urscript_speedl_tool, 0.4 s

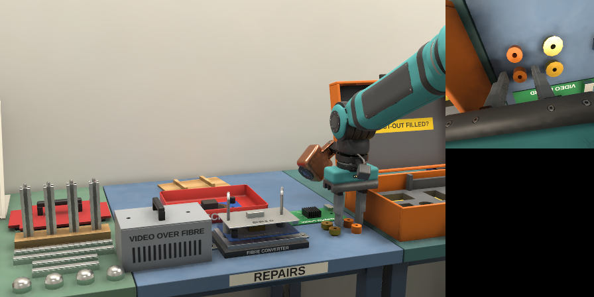R 281 437 1179, 0 100 0, -95 0 -30, 40. Camera 454, 0 23 97, 100 0 0

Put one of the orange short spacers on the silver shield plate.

speedl(in_tool([-0.001, -0.001, 0.001, 0.00, 0.00, 0.00]), a=5)
rq_move(162)
